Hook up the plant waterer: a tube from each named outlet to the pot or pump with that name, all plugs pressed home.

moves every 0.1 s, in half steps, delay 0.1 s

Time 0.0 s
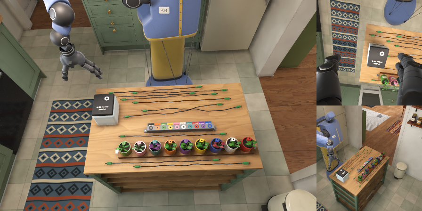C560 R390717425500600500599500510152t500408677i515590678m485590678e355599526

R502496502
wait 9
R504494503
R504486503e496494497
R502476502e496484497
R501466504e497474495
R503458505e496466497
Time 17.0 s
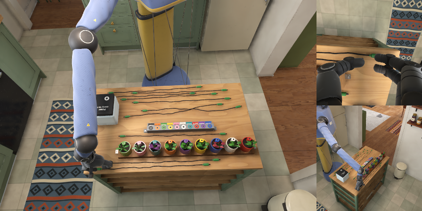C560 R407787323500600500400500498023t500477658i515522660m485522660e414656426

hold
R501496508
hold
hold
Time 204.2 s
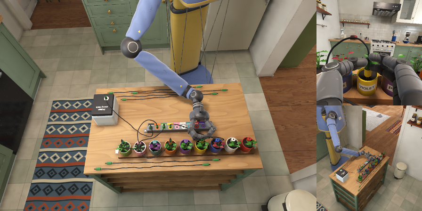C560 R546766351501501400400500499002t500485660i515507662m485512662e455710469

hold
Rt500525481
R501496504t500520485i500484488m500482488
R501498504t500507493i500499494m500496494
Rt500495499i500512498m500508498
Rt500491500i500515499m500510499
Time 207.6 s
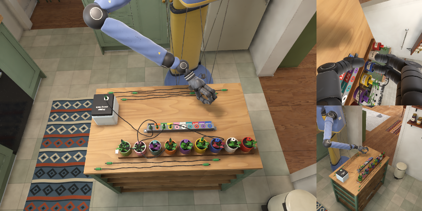C560 R565764408561552441542415469023t500477658i515522660m485522660e418663477

R526514546483442548500e518466474
R524514544483440546500
R524514544483440546500
R522516546483438546500
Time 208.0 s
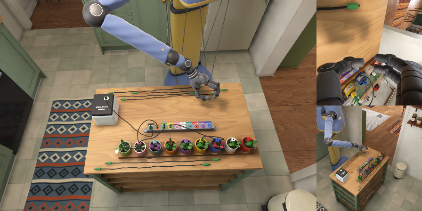C560 R570768418562567459575434506023t500477658i515522660m485522660e423657471

R520516543484436544500e543472456
R520516541484436542500e556468447
R520516541484436542500e565468443
R517518539486434540500e573468442
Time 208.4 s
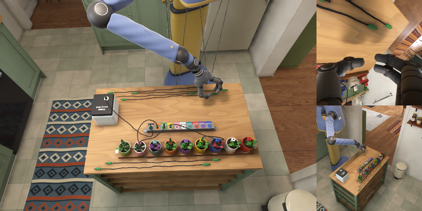C560 R575774429552583478576467556023t500477658i515522660m485522660e434651460

R515518536488434541500
R513518534490434539500
R513520534490434539500
R514522532492432539500e618466436
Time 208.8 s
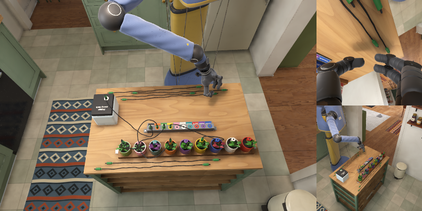C560 R577779437534594492544491589023t500477658i515522660m485522660e452645448

R512524528494434540500e630464438
R509526521497442538500
R506532515499454536500
R507532509500470530500e601518470
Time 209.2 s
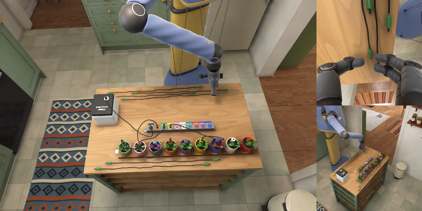C560 R578784441514599499508500600023t500477658i515522660m485522660e479640437

R505530505501482524500e571538482
R502518502
hold
R500498502500500502500
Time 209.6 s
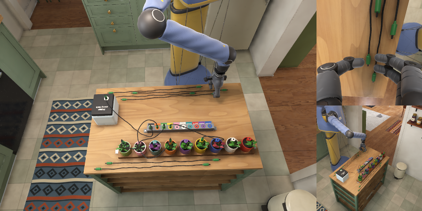C560 R578790442500600500496500600023t500477658i515522660m485522660e488645434

hold
R502498502
R502510502
R502522502
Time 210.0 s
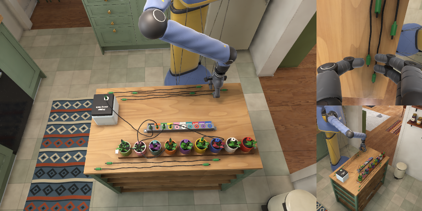C560 R578790442500600500496500600023t500477658i515522660m485522660e489646434

R502526502
R501524504
R501516504
R502508502
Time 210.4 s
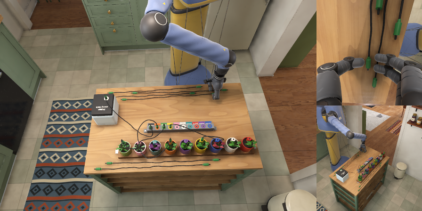C560 R578796442499600501496499600023t500477658i515522660m485522660e490649434

hold
hold
Rt500504500i500496500m500496500
Ri500495500m500495500
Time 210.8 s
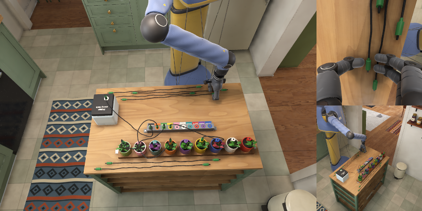C560 R578797442500600500496500600023t500477658i515522660m485522660e490650434

Rt500504500
Rt500503500i500495500m500495500
Rt500503500i500495500m500495500
Rt500503500i500495500m500495500
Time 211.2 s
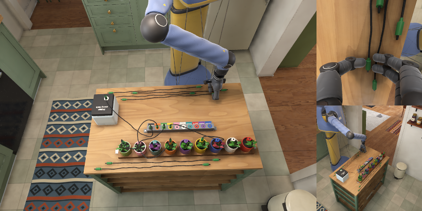C560 R578797442500600500496500600013t500481659i515516660m485517660e490650434

Rt500503500i500495500m500495500
Rt500501500i500495500m500495500
Rt500498500i500495500m500501500
Ri500495500m500501500
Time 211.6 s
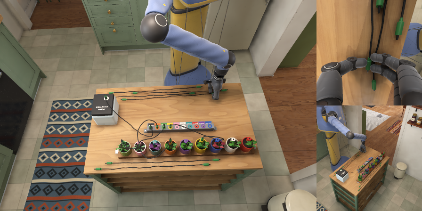C560 R578797442500600500496500600005t500483659i515511660m485512660e490650434

Ri500495500
Ri500495500
Rt500502500i500500499
Rt500511495i500494496m500493497
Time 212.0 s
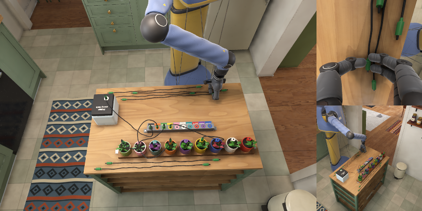C560 R578797442500600500496500600006t500481659i515506661m485513660e490650434

Rt500519489i500487491m500486492
Rt500524484i500481487m500481488
Rm500481489
R502500502i500480487
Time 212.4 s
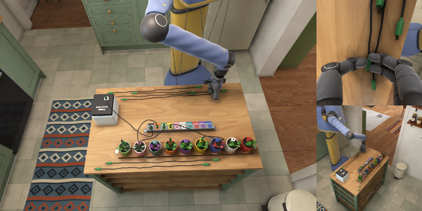C560 R578797442500600500496500600003t500485658i515507660m485513660e490650434

R502502502t500523484m500480489
Rm500480488
Ri500480487
hold
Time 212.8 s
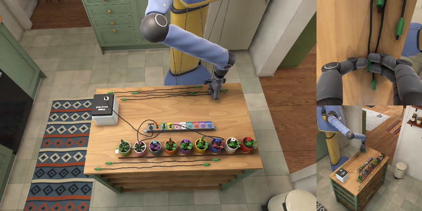C560 R578797442500600500496500600002t500485659i515507660m485512660e490650434

hold
hold
R502498502
hold
hold
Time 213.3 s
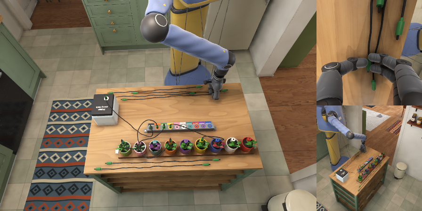C560 R578797442500600500496500600002t500485659i515507661m485512660e490650434

hold
hold
hold
hold
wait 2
